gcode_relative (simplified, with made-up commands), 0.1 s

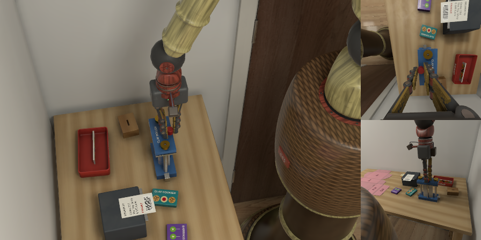R 470 -173 159, 0 0 -100, 99 -14 0, 18. Camera 749 713 1359, -21 -59 -78, -95 32 0

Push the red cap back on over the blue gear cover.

G91 G1 X0.0 Y0.0 Z0.0 A0.0 B0.0 C0.0 S40.4
